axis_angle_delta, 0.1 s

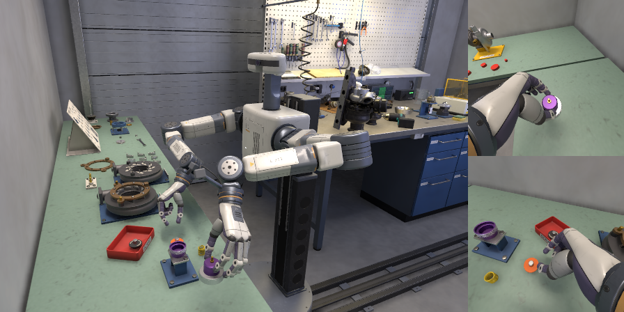R 531 158 896, 3 52 -85, 100 -6 0, 13, tips 15 27 124, 15 67 126, 7 43 74, -10 40 66, -21 39 60. L 533 552 1010, 48 4 -87, 13 -99 3, 41, tips 16 -22 125, 21 -68 126, 4 -88 125, -12 -89 122, -27 -88 109. Base. Camera 767 1129 1503, -41 -84 -35, -90 43 2

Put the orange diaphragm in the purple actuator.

right position: -0.4 0.6 -1.1; rotation: -0.25 0.38 0.89 0.3; gripper: 1.3; thumb: 0.0 0.0 0.0; index: 0.0 0.0 0.0; middle: 0.0 0.0 0.0; ring: 0.0 0.0 0.0; little: 0.0 0.0 0.0
left position: 0.0 0.0 0.0; gripper: 2.7; thumb: 0.2 -1.6 -0.3; index: -0.1 1.6 -0.5; middle: 0.0 0.0 0.0; ring: 0.0 0.0 0.0; little: 0.0 0.0 0.0
base: 0.0 0.0 0.0
